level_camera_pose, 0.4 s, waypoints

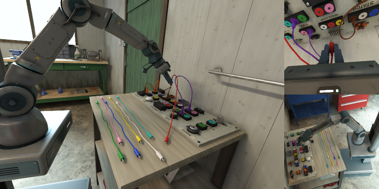R 176 152 738, 61 78 13, -21 1 98, 12. Base. Camera 318, 2 31 95, 100 -7 0
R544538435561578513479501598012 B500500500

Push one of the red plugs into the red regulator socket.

R544538435561578513479501598000
